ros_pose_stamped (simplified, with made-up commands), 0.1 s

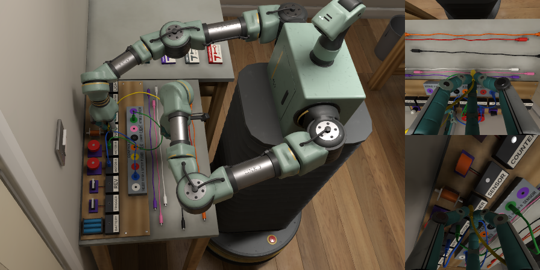R 626 -64 65, -11 2 -99, -99 0 11, 6, tips 0 -15 148, 5 7 145, -6 7 145. L 410 37 149, -5 -3 -100, -51 86 0, 1, tips 0 11 147, 5 -6 146, -5 -4 146. Base. Camera 534 718 1297, -16 -51 -85, -99 10 12
right_pose: {position: {x: 0.6263, y: -0.0641, z: 0.0648}, orientation: {x: 0.707, y: -0.705, z: -0.045, w: 0.033}}
right_gripper: {position: 0.0057}
right_thumb: {thumb_x: 0.0000, thumb_y: -0.0154, thumb_z: 0.1477}
right_index: {index_x: 0.0053, index_y: 0.0066, index_z: 0.1449}
right_middle: {middle_x: -0.0056, middle_y: 0.0067, middle_z: 0.1453}
left_pose: {position: {x: 0.4103, y: 0.0369, z: 0.1491}, orientation: {x: 0.262, y: -0.965, z: 0.009, w: 0.027}}
left_gripper: {position: 0.0007}
left_thumb: {thumb_x: 0.0000, thumb_y: 0.0112, thumb_z: 0.1473}
left_index: {index_x: 0.0052, index_y: -0.0055, index_z: 0.1464}
left_middle: {middle_x: -0.0050, middle_y: -0.0036, middle_z: 0.1460}
base: {forward: 0.0000, left: 0.0000, turn_left: 0.000}

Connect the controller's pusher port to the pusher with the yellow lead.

right_pose: {position: {x: 0.6267, y: -0.0649, z: 0.0628}, orientation: {x: 0.707, y: -0.705, z: -0.044, w: 0.033}}
right_gripper: {position: 0.0128}
right_thumb: {thumb_x: 0.0000, thumb_y: -0.0198, thumb_z: 0.1467}
right_index: {index_x: 0.0086, index_y: 0.0077, index_z: 0.1454}
right_middle: {middle_x: -0.0087, middle_y: 0.0078, middle_z: 0.1457}
left_pose: {position: {x: 0.4108, y: 0.0370, z: 0.1489}, orientation: {x: 0.262, y: -0.965, z: 0.008, w: 0.027}}
left_gripper: {position: 0.0005}
left_thumb: {thumb_x: 0.0000, thumb_y: -0.0002, thumb_z: 0.1413}
left_index: {index_x: -0.0058, index_y: 0.0034, index_z: 0.1385}
left_middle: {middle_x: 0.0061, middle_y: 0.0034, middle_z: 0.1390}
base: {forward: 0.0001, left: 0.0001, turn_left: 0.000}
